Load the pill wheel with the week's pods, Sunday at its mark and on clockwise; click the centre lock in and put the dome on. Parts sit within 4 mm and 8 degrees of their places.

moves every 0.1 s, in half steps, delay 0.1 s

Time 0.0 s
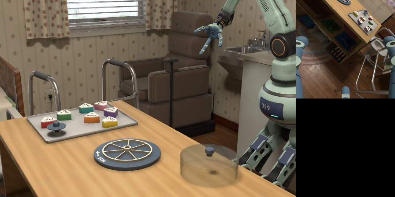C517 R574578743449548429418498557142t500418647i571541647m429541647e627490725

hold
B500499502
B501498507
B503495513
B505492520
B506490526
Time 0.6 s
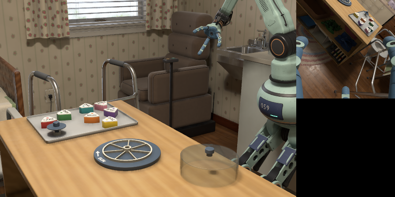C517 R570578741452548427416498554142t500418647i571541647m429541647e623490726

B507488533
B508486539
B510484545
B511482550
B512480555
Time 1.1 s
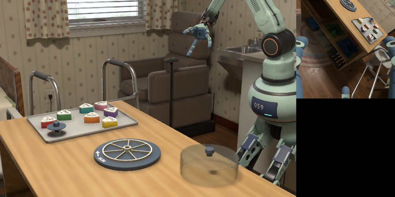C517 R554578732464548420409498540142t500418647i571541647m429541647e609490725

B514478560
B515476565
B516475569
B516474572
B517473575
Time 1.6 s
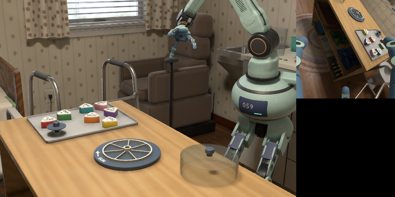C517 R534578714483548414402498519142t500418647i571541647m429541647e592490721

B518472579
B519472580
B520471583
B520470584
B520470585
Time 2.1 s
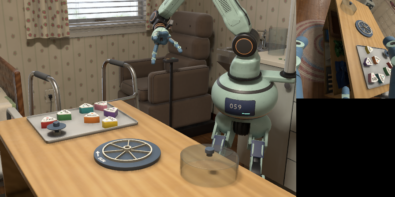C517 R515578684509548413401498488142t500418647i571541647m429541647e568490708

B519470584
B519470583
B519471582
B519471581
B518472579
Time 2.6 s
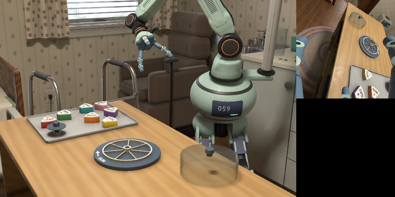C517 R504578648536548420409498458142t500418647i571541647m429541647e547490687

B517473576
B517474572
B516475568
B515477565
B513479561
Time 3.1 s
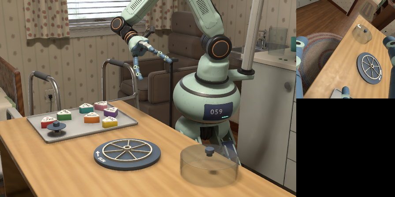C517 R505578615557548433425498434142t500418647i571541647m429541647e535490664

B512480556
B511481550
B510483545
B509486540
B507488533
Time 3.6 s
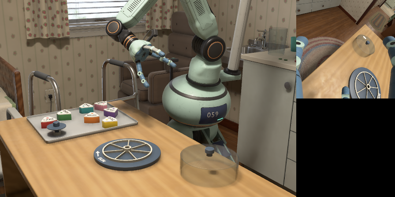C517 R512578591570548447440498420142t500418647i571541647m429541647e531490643

B506490527
B504492521
B503495514
B501498507
hold
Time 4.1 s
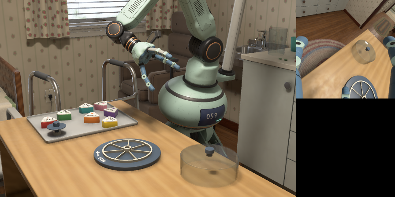C517 R515578583573548452446498416142t500418647i571541647m429541647e531490637

hold
hold
hold
R493504501506504506500t500505500i495497500m505497500
R484510505511508513500t500512500i490494500m510494500
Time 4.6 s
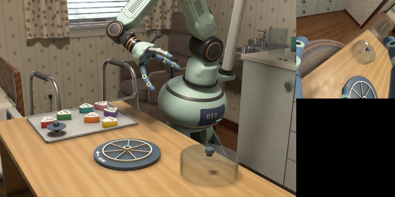C517 R515578584573549452446498416142t500418647i571541647m429541647e531490637

R472514509516512520500i490494500m510494500
R457516511521518528500t500509499i491495499m509495499
R433514513527524538500t500506500i491495500m509495500
R412510515530530544500t500506500i490495500m510495500
R397500516527534542500t500506500i490494500m510494500
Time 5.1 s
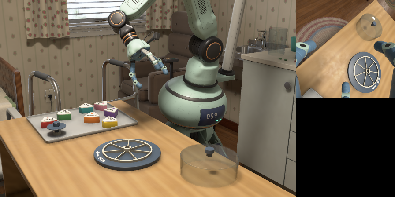C517 R499583587544577455431497428110t500434647i554531647m446531647e538486642

R387492513523536540500t500507500i496498500m504498500
R385484509519534536500t500508500i496498500m504498500
R383478504515532531500t500503500i499499500m501499500
R384476502513530526500t500504500i488493499m513493499
R384478499511528522500t500501500i499499500m501499500
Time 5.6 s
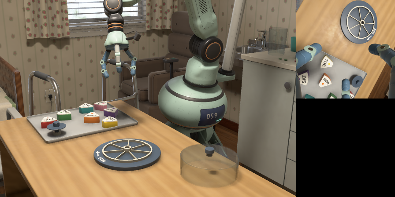C517 R470580589508592461416485448095t500443647i547527647m453527647e539485643

R380482497508528518500t500503500i496498500m504498500
R380488497508526514500i505503500m495503500
R382500498509526509500
R381512500510526506500
R382530505512526500500
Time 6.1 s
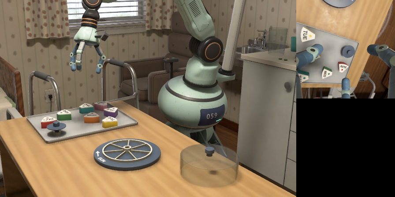C517 R437577588488595470408478468091t500445647i546527647m454527647e524493639

R387546513513526493500
R399564521515526490500
R411578528518524489500
R430584534518522487500
R449582538516522488500
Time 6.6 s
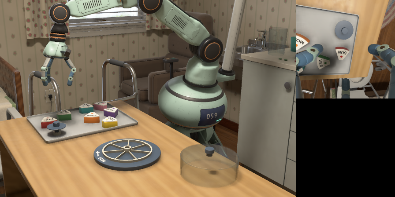C517 R409593594491599487401490488092t500446647i547527646m454527646e497517634

R466572536513518489500
R478560531512514491500
R488542521508510493500
R495528513506506497500
R498514508
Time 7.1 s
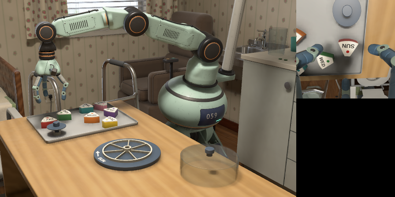C517 R402609602499600499400499501092t500446647i547527646m454527646e484539635

R499504502501500498500
hold
hold
R498514499500502500500
R497530498
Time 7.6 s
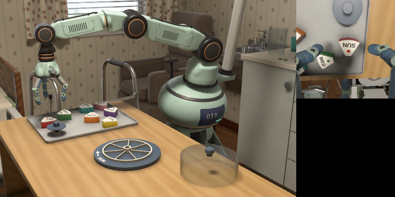C517 R402611603500600500400500502092t500446647i547527646m454527646e483542635

R496542495500502500500
R494546494499504502500
R493548496499504502500
R495546497500504500500
R495540497500504500500
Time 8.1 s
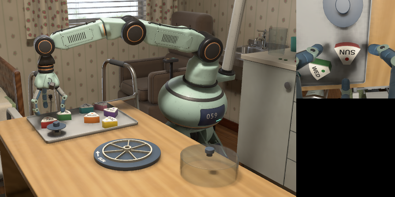C517 R401624602500600500400500506092t500446647i547527646m454527646e481549634

R497530498
R498514499
hold
R500500500
hold
R500502500t500506500i495497500m505497500
R499516502500502500500t500512500i489494500m510494500
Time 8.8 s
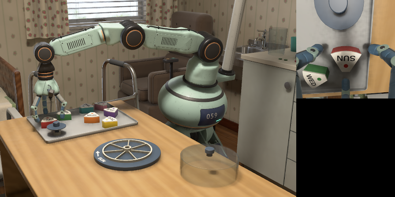C517 R400628601500600500400500506092t500446647i547527646m454527646e480552634

R497530501t500512500m510494500
R498524499t500512500i490494500m510494500
Rt500512500i490494500m510494500
R500500500t500512500i490494500m510494500
Rt500501500i499500500m502499500
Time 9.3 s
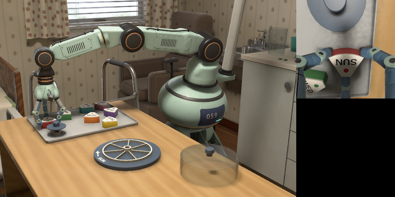C517 R400632602500600500400500507061t500463647i533518647m465521647e480555634

Rt500503498i496499498m507495497
R500500500t500504498i494498498m509493497
R500492500i494498498
R500480500i494499499m507495498
R500464500
R503454499i495500499
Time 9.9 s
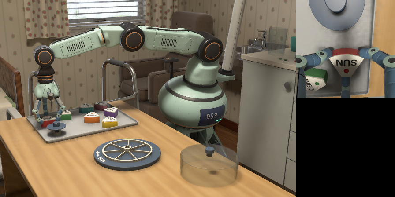C517 R400629602500600500400500507060t500463647i532518646m465520647e480553634

R513450489500506500500
R526450473500516500500
R545456452501524498500
R562462434501530498500
R574468420500536500500
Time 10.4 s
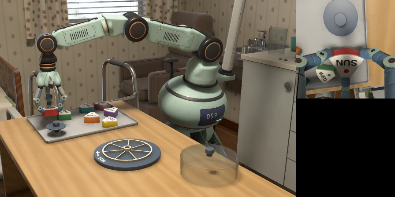C517 R406617596500600500402500518060t500463647i532519646m465520646e485542631

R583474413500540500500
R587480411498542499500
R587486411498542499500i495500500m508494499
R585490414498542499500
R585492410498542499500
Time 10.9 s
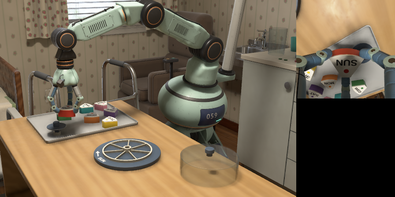C517 R428611573500600500415500553060t500463647i532519646m465520646e500528619

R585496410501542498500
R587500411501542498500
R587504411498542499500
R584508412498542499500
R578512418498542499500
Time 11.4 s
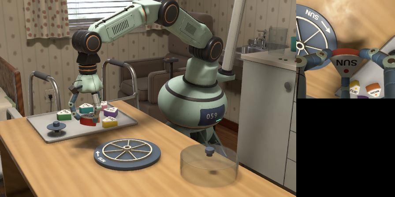C517 R452610549500600500443499582061t500463647i532519647m464520647e512527608

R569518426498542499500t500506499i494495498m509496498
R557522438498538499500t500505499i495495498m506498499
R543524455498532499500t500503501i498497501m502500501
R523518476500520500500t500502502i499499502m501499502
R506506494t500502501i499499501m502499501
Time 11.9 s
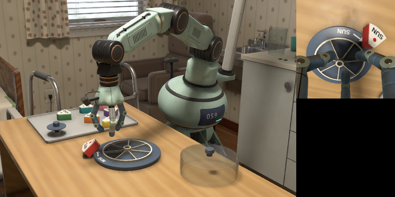C517 R470616530500600500478500597042t500471646i525515646m475514646e520534598

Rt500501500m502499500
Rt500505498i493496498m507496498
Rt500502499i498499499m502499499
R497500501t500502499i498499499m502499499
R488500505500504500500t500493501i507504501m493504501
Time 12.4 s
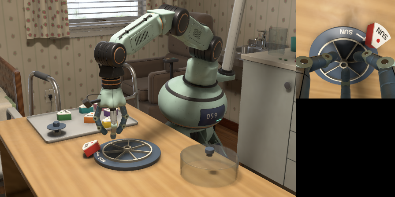C517 R470616530500600500479499598032t500475646i521512645m480512645e520534598

R479500509500508500500t500480502i518510502m482511502
R475502511499512502500t500473501i524514501m476514501
R475504511497516501500t500479500i520511500m480511500
R476504510497520501500
R476504510499522502500m495503500
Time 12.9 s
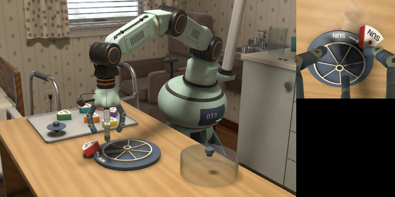C517 R464617532499600499490501599086t500448647i544525647m456525647e517535600

R476504510499522502500
R475504511497522501500t500499500
R475506511497522501500
R475506511497522501500
R476506510497522501500
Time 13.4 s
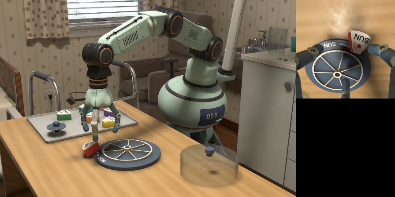C517 R458618535498600498509502600092t500446647i547527646m453527647e514536601

R476508510497522501500
R476508510497522501500
R476508510497520501500
R479512509497518501500
R481516510497518501500
